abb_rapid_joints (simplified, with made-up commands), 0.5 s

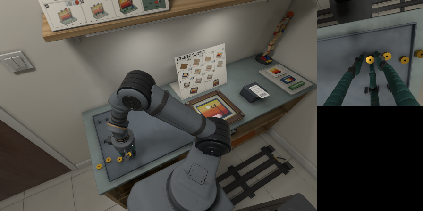R joints 55 -106 51 112 -5 20 12, 368 141 19, 0 0 -100, -55 83 0, 40. Torso joints 753. Base. Head -26 50. Camera 8 135 823, 58 -28 -77, -43 -90 0
MoveAbsJ [55.5,-106.3,50.7,111.7,-4.8,20.3,12.0], v10, fine, tool0;
g_MoveTo 40.0;
Set_torso [753.5];
Set_base [0.0,0.0,0.0];
Set_head [-25.6,50.4];

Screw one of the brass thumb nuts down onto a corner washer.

MoveAbsJ [55.5,-106.4,50.8,111.7,-4.9,20.2,12.3], v10, fine, tool0;
g_MoveTo 16.0;
Set_base [0.0,0.1,0.0];
Set_head [-25.5,50.4];
